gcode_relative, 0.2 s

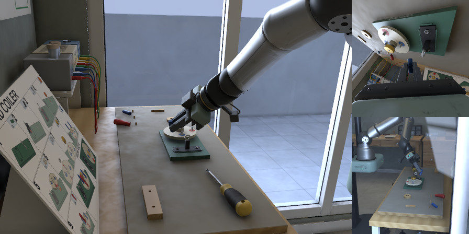R 511 -321 99, 54 -51 -67, 25 86 -45, 13. Base. Camera 702 558 429, -20 -92 -32, -98 20 3

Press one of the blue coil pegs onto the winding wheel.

G91 G1 X-5.0 Y-4.5 Z2.4 A4.5 B-3.8 C-6.1 S0.0
